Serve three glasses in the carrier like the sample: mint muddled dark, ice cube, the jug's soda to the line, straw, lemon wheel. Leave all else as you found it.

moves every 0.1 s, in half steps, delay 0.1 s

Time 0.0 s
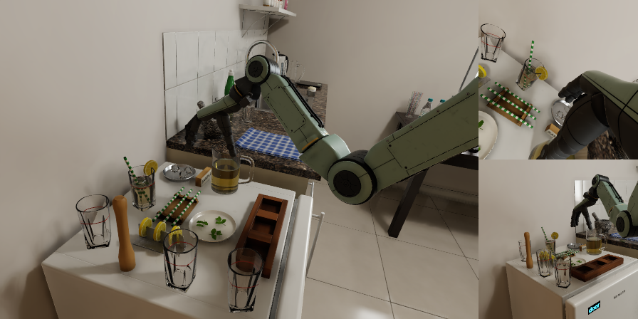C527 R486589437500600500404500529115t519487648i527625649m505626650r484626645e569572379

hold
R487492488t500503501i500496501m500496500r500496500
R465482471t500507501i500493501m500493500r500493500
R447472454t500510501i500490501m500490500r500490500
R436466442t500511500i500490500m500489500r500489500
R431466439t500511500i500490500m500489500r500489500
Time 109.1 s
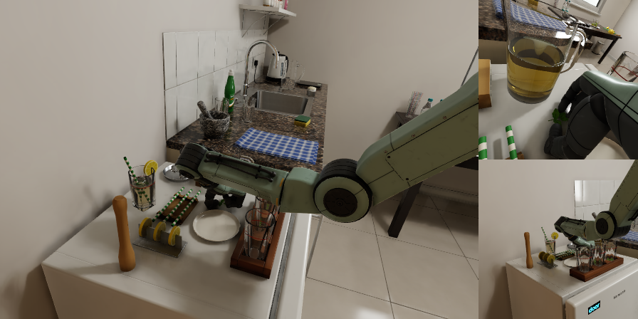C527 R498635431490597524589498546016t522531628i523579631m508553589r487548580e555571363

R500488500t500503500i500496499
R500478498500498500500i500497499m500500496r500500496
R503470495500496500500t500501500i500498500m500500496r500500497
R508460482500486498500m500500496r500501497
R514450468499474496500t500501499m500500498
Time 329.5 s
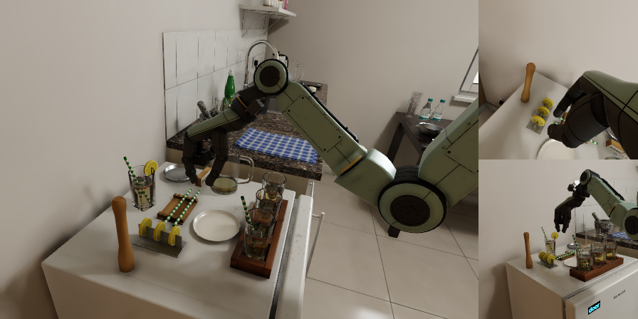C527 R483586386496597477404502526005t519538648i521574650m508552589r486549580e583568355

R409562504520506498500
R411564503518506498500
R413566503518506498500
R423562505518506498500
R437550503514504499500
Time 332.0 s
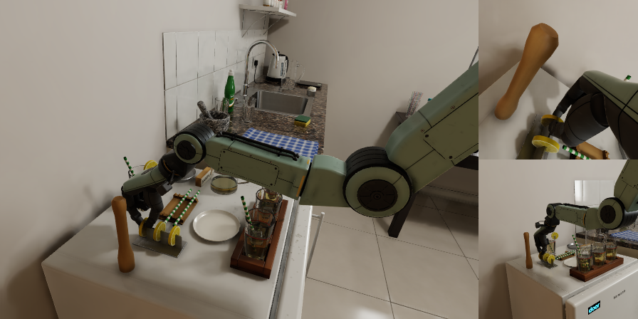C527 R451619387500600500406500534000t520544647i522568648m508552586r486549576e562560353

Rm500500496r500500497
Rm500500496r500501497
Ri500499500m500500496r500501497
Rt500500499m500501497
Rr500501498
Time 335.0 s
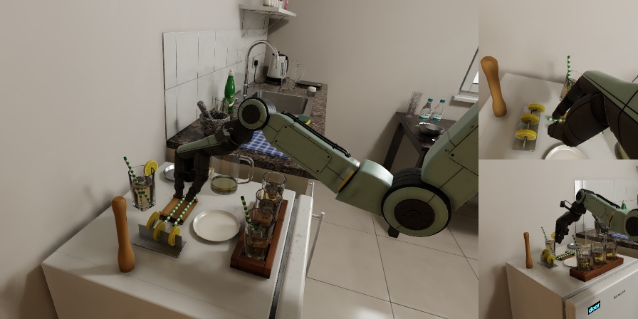C527 R473601394480593469415499553004t519539649i521572652m508552589r486548580e584568353

R457526518475476526500t500501500i500499498
R461524517478480523500
R466522514480482521500
R475516509485486516500
R487506505
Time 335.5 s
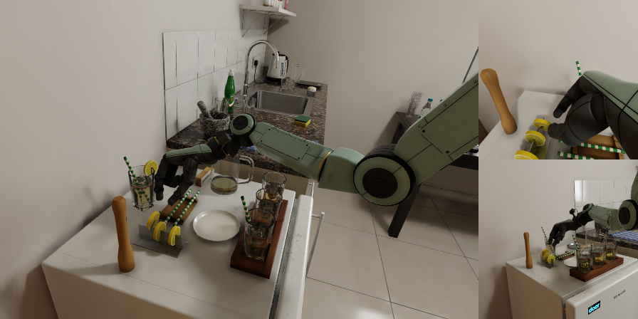C527 R462607397471578445407490535004t519540649i521573650m508552590r486549580e575562366

R497502503498500502500
R502500500
hold
R497506495
R491520486
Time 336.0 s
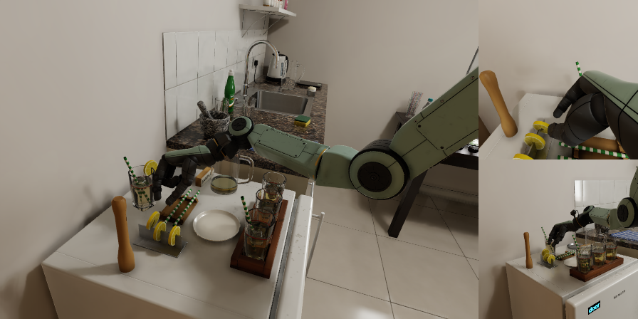C527 R461607398469577444407488535004t519540649i521573650m508552590r486548580e573561368

R489528480
R489526480
R490522482
R493518485
R496514491
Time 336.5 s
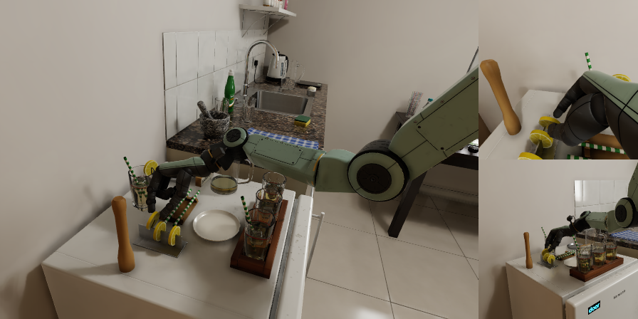C527 R458614392470577444407488534004t519540649i521573650m508552590r486548580e572561367

R497508497
hold
hold
Rt500501500
Rt500504500i501496500
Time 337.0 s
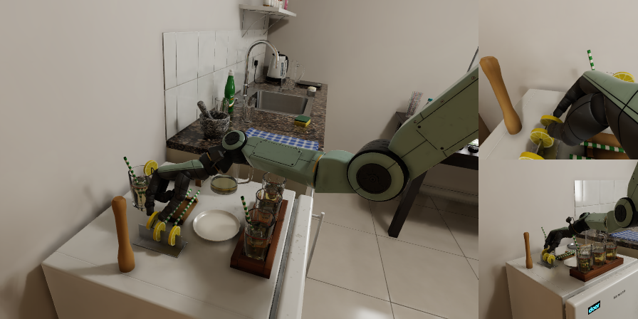C527 R457615392469577444407488535003t520540649i521573650m508552590r486548580e571560366

Rt500504500
Rt499504500
Rt499504500i500496500
Rt500504500i500496500
Rt501502499i500498499
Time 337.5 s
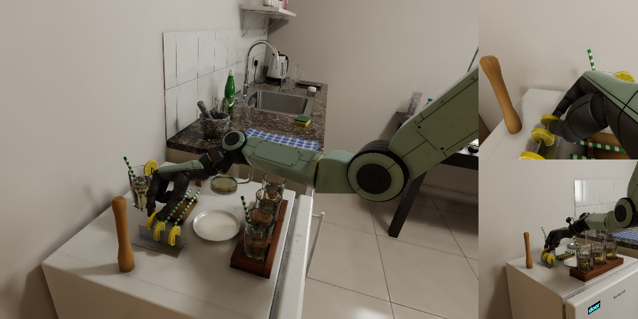C527 R457615392470577444407488535000t519545649i522569650m508552590r486548580e571561366

Rt501505498i501495498m500500497r500500497
Rt501506498m500499496r500500496
Rt500507498i501493498
Rm500500496r500500496
Rm500500496
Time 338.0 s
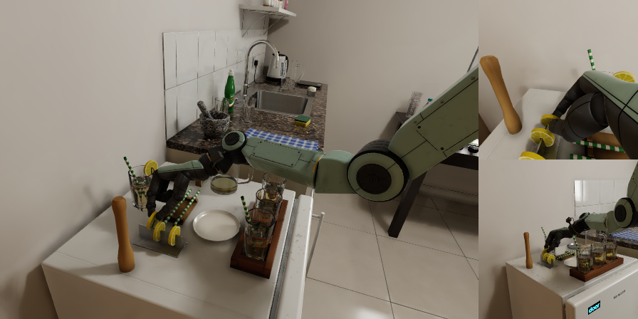C527 R457615392470577444407488535000t520546648i522568650m508552586r486549576e571561366

Rm500500496r500500497
Rt501506498m500500496r500501497
hold
Rm500500496r500501497
hold
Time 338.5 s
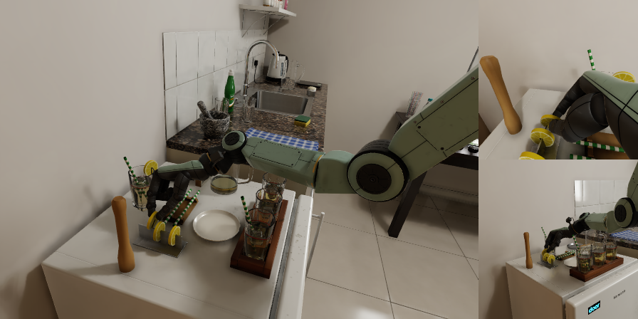C527 R457615392469577444407488535000t520546648i522568650m508552580r486550571e571561366

Rm500501497r500501498
hold
hold
hold
R502494502
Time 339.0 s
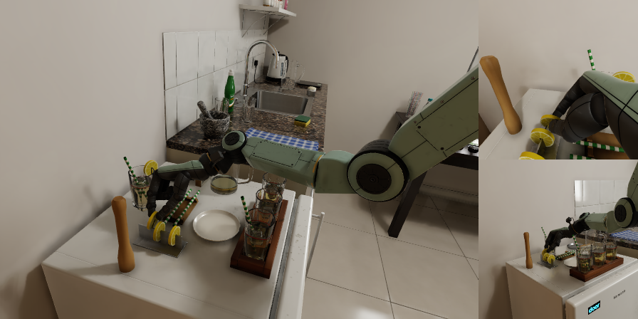C527 R457615392469577444407488535000t520546648i522568650m508553577r486551569e571561366

R503488505
R504488507
R504486507
R504482509
R506478509
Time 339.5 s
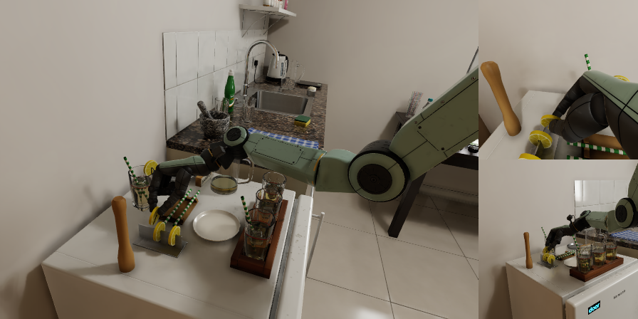C527 R458612393469577444407488535000t520546648i522568650m508553577r486551569e572561366

R506474507
R504474507
R501484504
R500494502
hold
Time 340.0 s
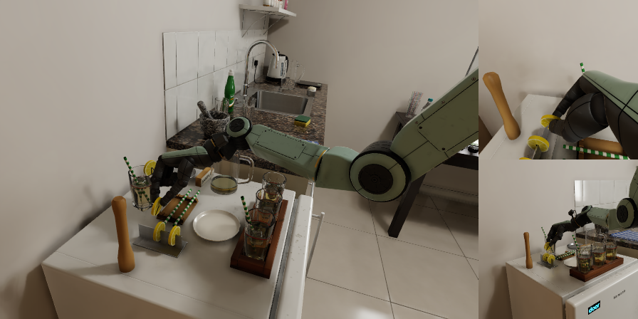C527 R459607395469577444407488535000t520546648i522568650m508553577r486551569e573561367

hold
R522484505503510495500
R546466513504520491500
R559460510506524489500
R563458507507526486500
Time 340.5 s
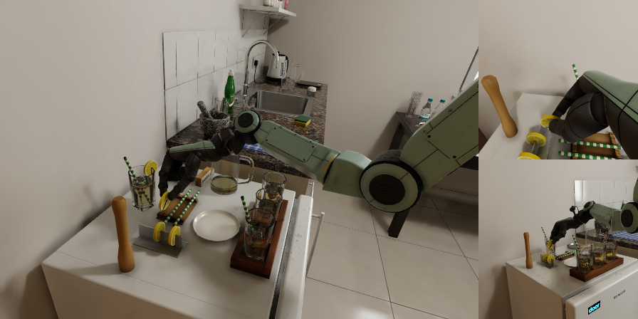C527 R466602397468580449410491543000t520546648i522568650m508553577r486551569e578564363

R562460505507526484500
R566460500506528482500
R572460492508532480500
R578460483509536477500
R583462476511540477500
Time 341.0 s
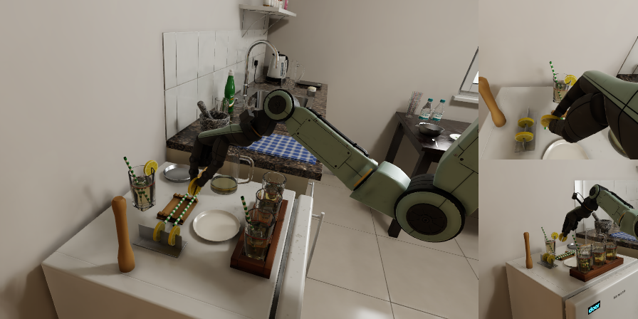C527 R484591398469588465426500567000t520546648i522568650m508553577r486551569e591570352

R583470469511540477500
R582480464511540475500
R579490460511542475500
R578500456509542476500
R580506454509540476500
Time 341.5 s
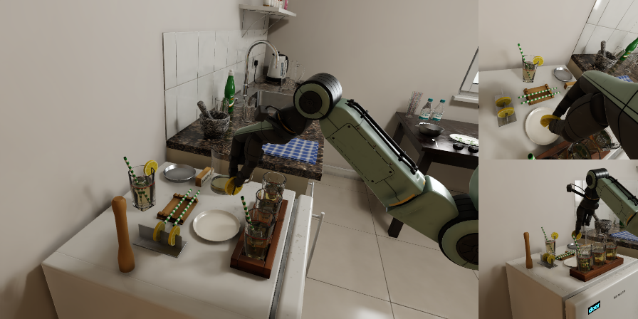C527 R508585389478597486458504591000t520546648i522568650m508553577r486551569e603573341

R580510452510540473500
R570512456509538476500
R557510463508532480500
R540508475505522485500
R518504488
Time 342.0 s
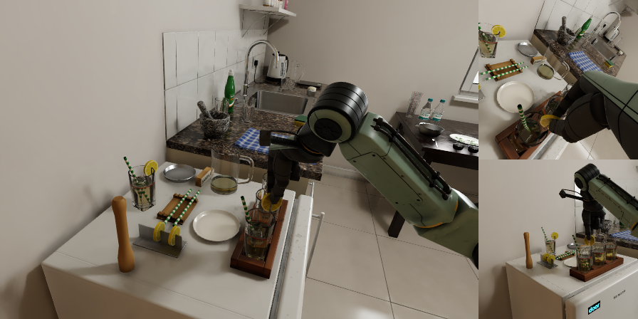C527 R527588379494600500492500600000t520546648i522568650m508553577r486551569e611573337

hold
hold
R500508500
R502516500
R504520499
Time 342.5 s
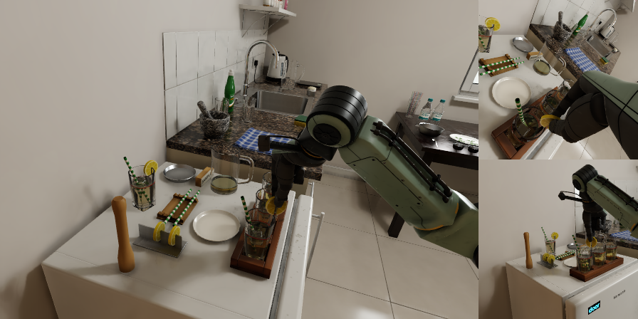C527 R528589378497600500494500600000t520546648i522568650m508553577r486551569e611573337

R502520498
R500520498
R500522500
R500524500
R500522500
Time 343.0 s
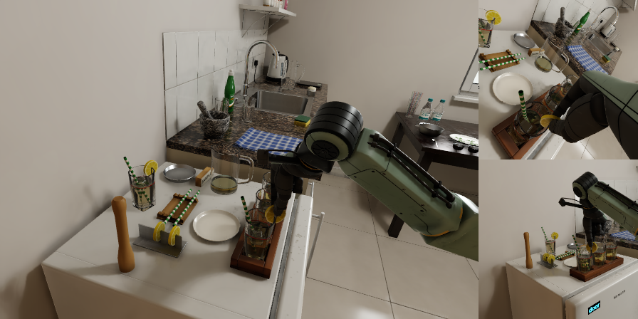C527 R529595378497600499494500600000t520546648i522568650m508553577r486551569e614573336

R500512500
hold
hold
Rt500503499i500497499
Rt501500500i500499500
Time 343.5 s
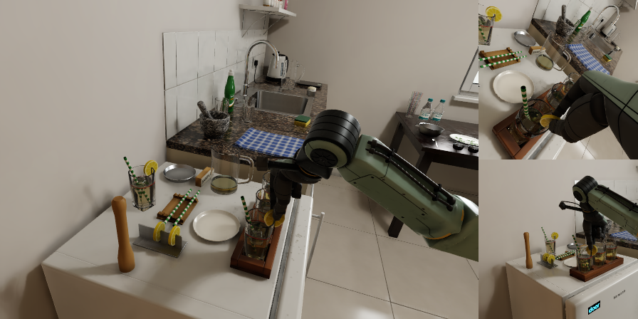C527 R529597378497600499494500600000t520546648i522568650m508553577r486551569e615573336

Rt500499500i500501500
hold
Rt500499500i500501500
Rt500499500i500502500
Rt500497500i499503500
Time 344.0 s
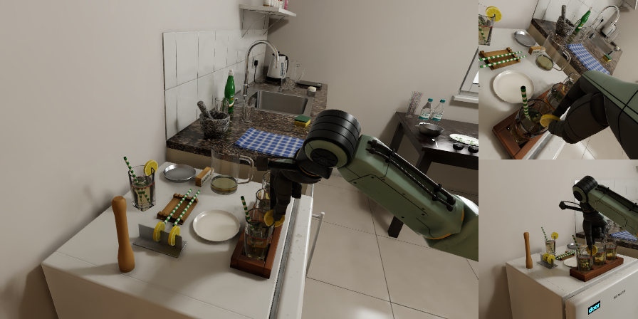C527 R529597378497600499494500600000t520544648i522569650m508553577r486551569e615573336

hold
Rt500497500m500500502r500499504
Ri500501500m500497505r500499506
Rm500499509r500498508
Rt500499500m500501506r500499506
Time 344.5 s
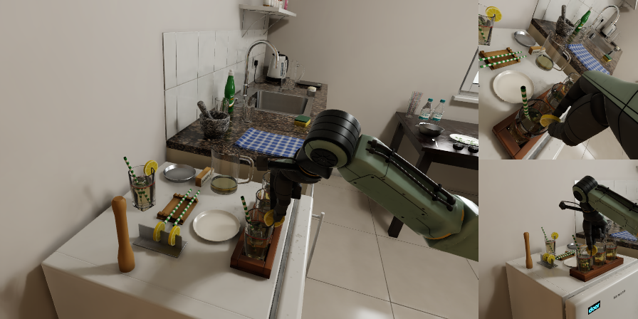C527 R529597378497600499494500600002t519541648i521572650m508551580r486549574e615573336

Rm500500504r500499504
Rm500500503r500500502
R500488500m500499504
R500466500r500500501
R485456507502492498500m499501502
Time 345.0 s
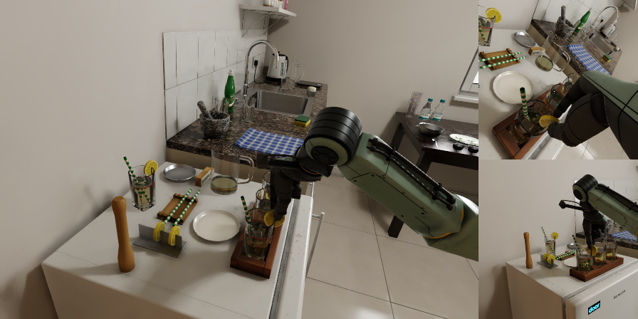C527 R529595378496600499494500600002t519540648i521572650m508552588r487548579e615573336

R460462521503480495500
R435478533505468493500
R421496540506460490500
R413512544508456490500
R413524542508454492500
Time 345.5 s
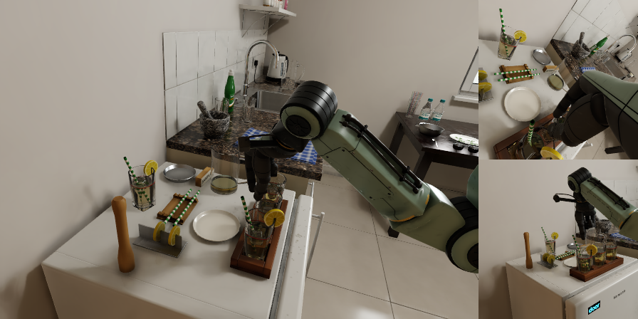C527 R514589386503600503468498595003t519540648i521572650m507552589r487548579e602573339

R415534541509454494500
R415540541507456494500
R417544541507456494500
R417546541507456494500
R419550540507458494500
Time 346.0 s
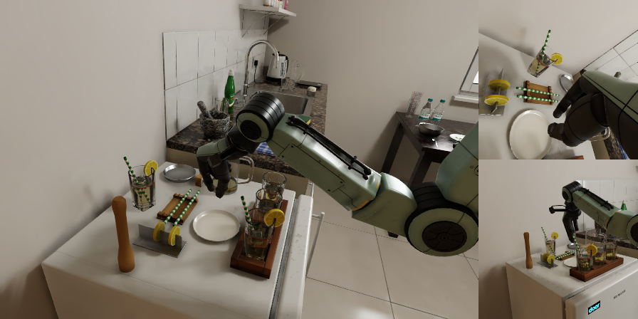C527 R490599398508599512431497572003t519540648i521572650m507552589r487548579e588570344

R422552538507458494500
R424554537507458494500
R424554537507460494500
R432548533507464496500
R444540527505470497500
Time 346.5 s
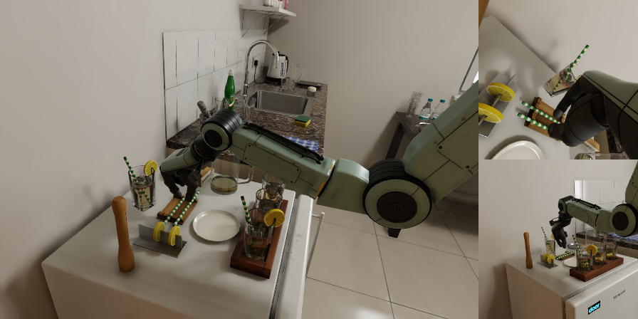C527 R469613409510597522409500541003t519540648i521572650m507552589r487548580e573565353

R465526516504480499500
R485512505
hold
hold
hold
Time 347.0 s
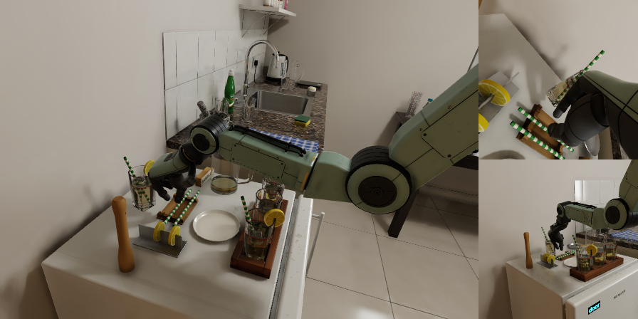C527 R462617412508596525405500530003t519540648i521572650m507552589r487548580e566561357

hold
R498516498508496488500
R497530495515494476500
R496532493517494476500
R499532494514494481500
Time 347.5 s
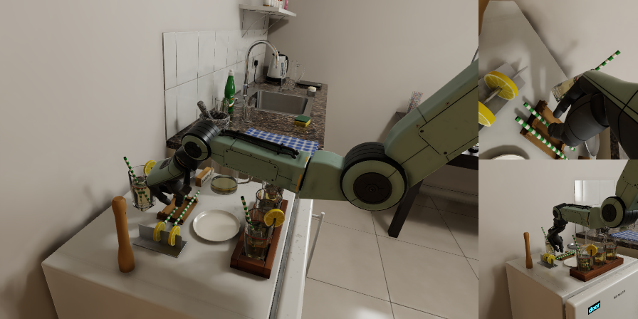C527 R462622412518593532404509527003t519540648i521572650m507552589r487548580e563559357

R501532496508496488500
R500526500
R500516500
hold
hold
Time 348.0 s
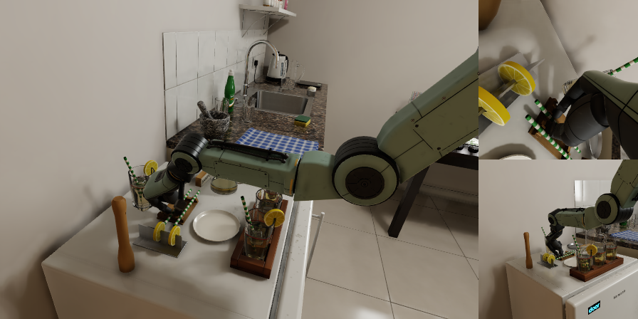C527 R462628411523590537404514526003t519540648i521572650m507552589r487548580e558556356

Rt500503500i500498500
Rt500504500i500496500
Rt500504500
Rt500504500i501495500
Rt500499500i500495500
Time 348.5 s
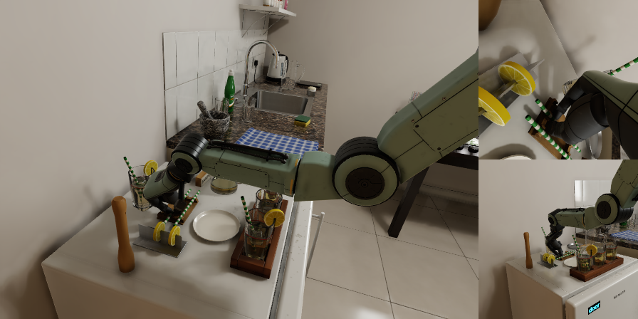C527 R462628411523590538404514526000t519543649i522569650m507552589r487548580e558557356

hold
Rt500502499i500498499
Rt501508498i501496498m500500499r500500499
Rt501511497i501494497m501500496r500500496
Ri501494498
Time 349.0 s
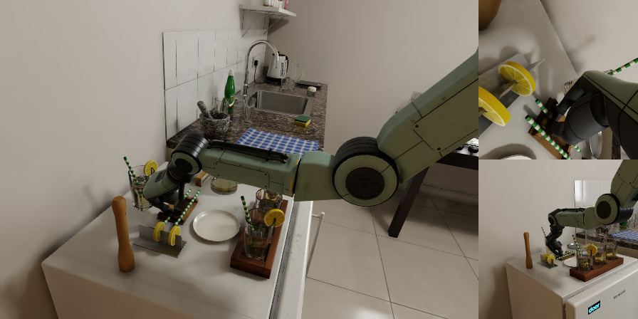C527 R462628411523590537404514526000t519544648i522566650m507553589r487548579e558557356

Rt501508498m500500496r500500496
Rm500500496r500500497
R500502500i501493498m500500496r500500497
Rm500500496r500501497
Rm500500496r500501497
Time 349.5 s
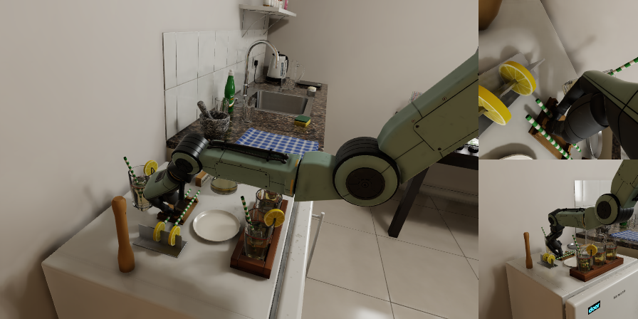C527 R463628411523590537404514526000t519545648i522566650m508553582r487548573e558557356

hold
Rm500500497r500501497
Rm500501497r500501497
R500492500
R500476500m500501498r500501498
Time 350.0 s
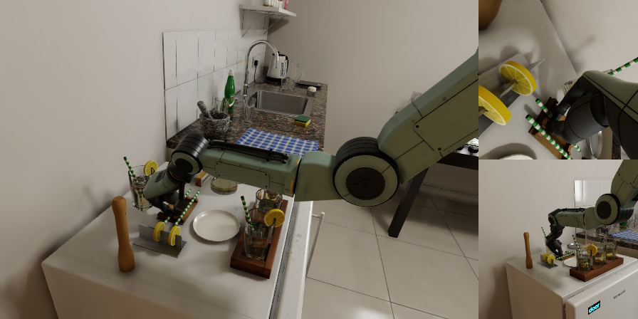C527 R463628411523590537404514526000t519545648i522566650m508553577r486550569e558557356

R502456500t501504499i501496499m500501500r500501500
R506442499498502500500t501503499i500497499m500499502r500500502
R519436494491502504500m500499504r500499503
R536436488479504509500i500496498m500499504r500499503
R552438486472506510500t502505499i501495498m500500502
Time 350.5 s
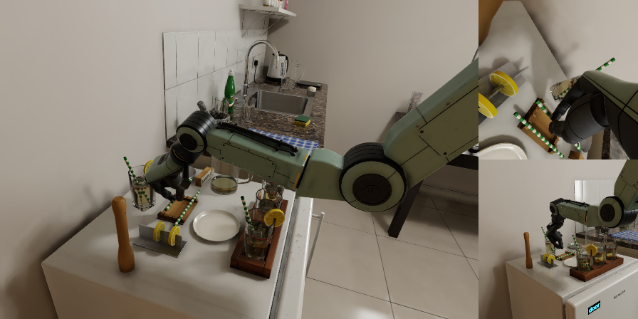C527 R465614410521592533404513526000t519545648i522567650m508553579r487550570e562559356

R560434485466508514500i501494498
R566432482464508514500t502506498m500500498r500501499
R567430479462506512500t501507498i501493498m500500497r500501498
R567430479462506512500r500501497
R569434481460508515500m500501498
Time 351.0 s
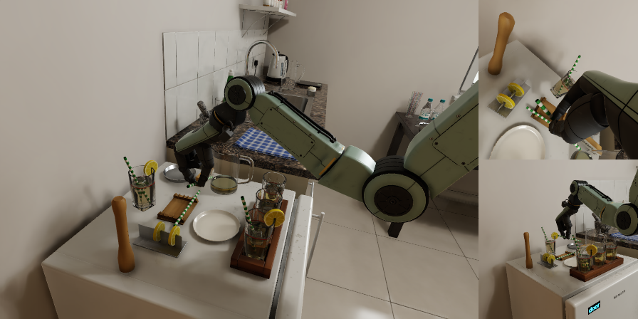C527 R482595403509600501404508528000t519545648i522566650m508553578r486551570e575565357

R571436480458508515500m500501498
R575438477458508513500
R575442477458508513500
R577448477456508516500
R576454475456508516500
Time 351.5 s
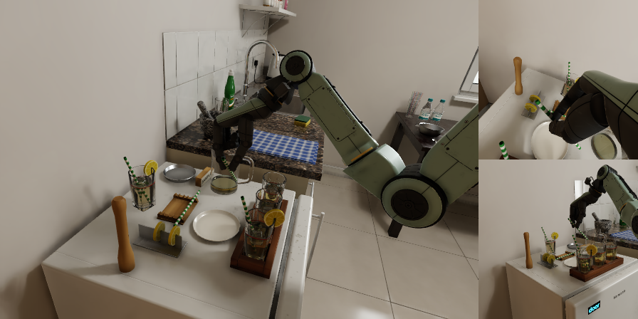C527 R501578396492593464406505533000t519545648i522566650m508554576r486551568e587568358

R576464475456506516500
R574474476456506516500
R565484480462506514500
R550492483470506511500
R526496490483502506500
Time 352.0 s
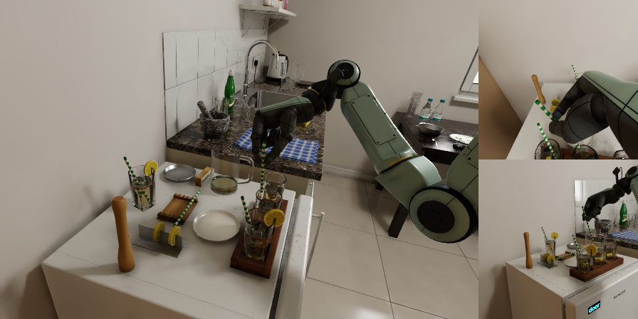C527 R520569388476572435407503538000t519545648i522566650m508554576r486551568e600571353

R506498499494500501500
Rt502505499i501494498
R498502500t502503499i501497499m500499502r500500501
Rm500499504r500499503
Rt501503499i500497499m500499504
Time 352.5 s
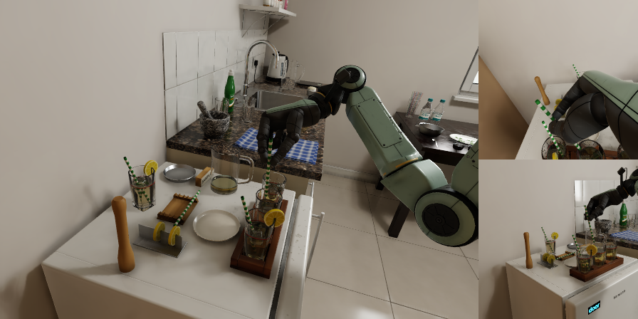C527 R522569387474568432408504538000t520544648i522567650m508554577r486551569e602572351

R502500500m500499504r500499503
R502502500
hold
hold
R500502500
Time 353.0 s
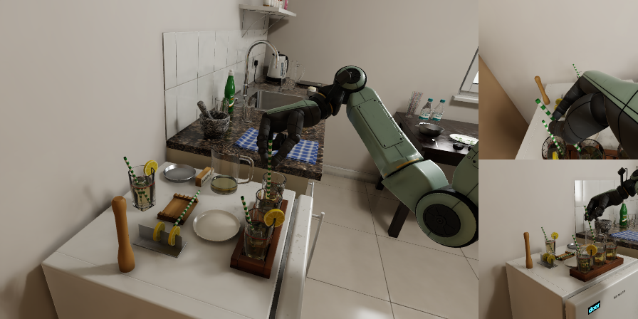C527 R522569387474568431408504538000t520544648i522567650m508552582r487550572e603572351

R501516504500498502500
R502532508
R505542511500500502500
R507546513
R505544513
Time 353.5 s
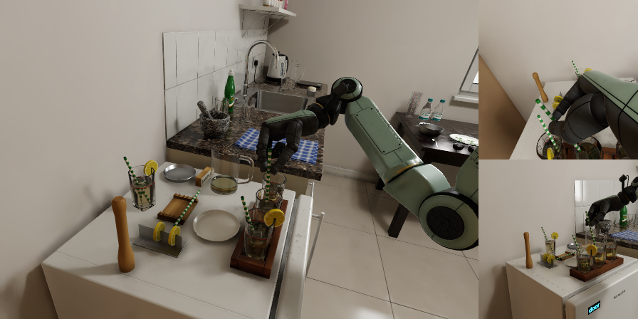C527 R523576389474568431407502537000t520544648i522567650m508552582r487550572e604572349

R505538511
R505536511t501505499i501495498
R504536509t501504499i501496499m500501499
R504534509t501503499
R504534509i500497499
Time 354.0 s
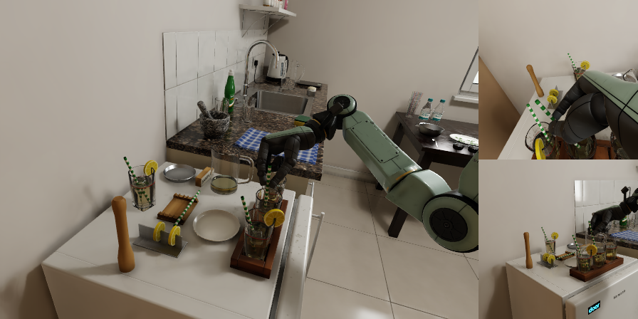C527 R524587392474568431407502537000t520544648i522567650m508553581r487550572e605572348

R505534511m500500501
R505534511r500500501
R505534511
R504530509
R503518503t501505499i501495499m500500499r500500499
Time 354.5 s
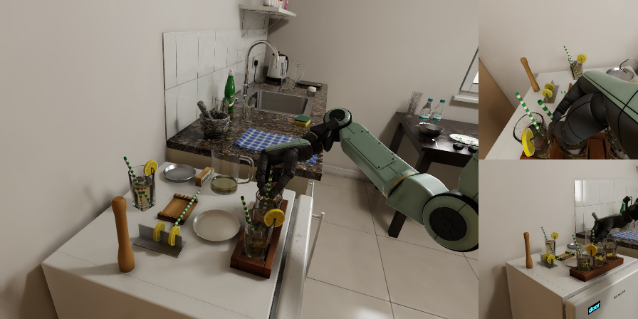C527 R525596395474568431407502538000t520544648i522567650m508553582r486550573e605572348

Rt501504499i501496499
R500500500i501497499
Ri500497499
Rm500500501r500500501
hold
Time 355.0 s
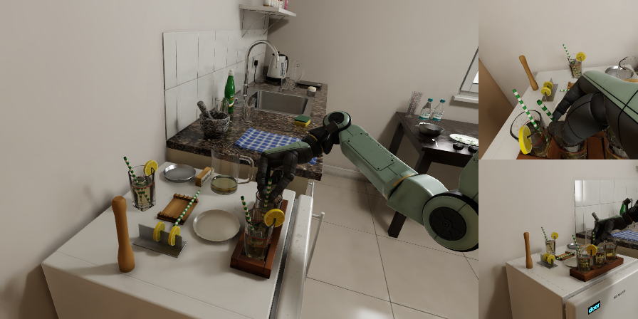C527 R525598395474568432407502538000t520544648i522567650m508553581r487550572e605572349

hold
R498498500
hold
R500500500
hold
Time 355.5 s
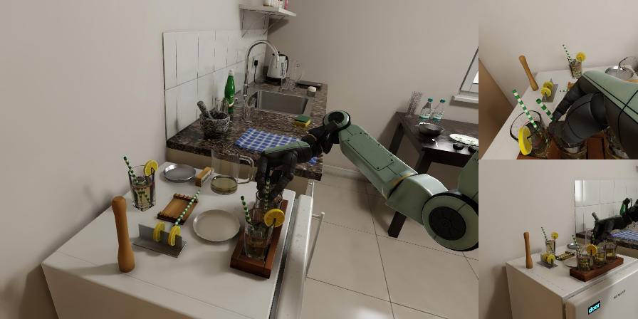C527 R525598395474568432407502538000t520544648i522567650m508553582r486550573e605572349

hold
hold
hold
hold
hold
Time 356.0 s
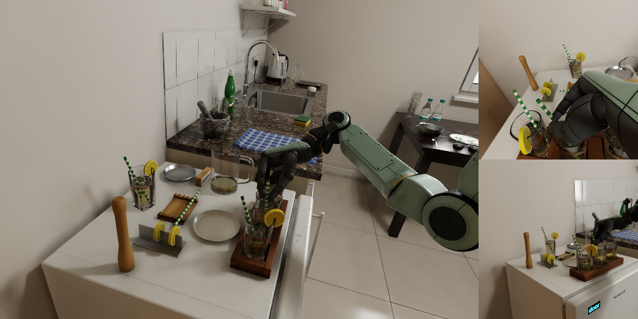C527 R525598395474568432407502538000t520544648i522567650m508553582r486550573e605572349

hold
hold
hold
hold
Rt501503500
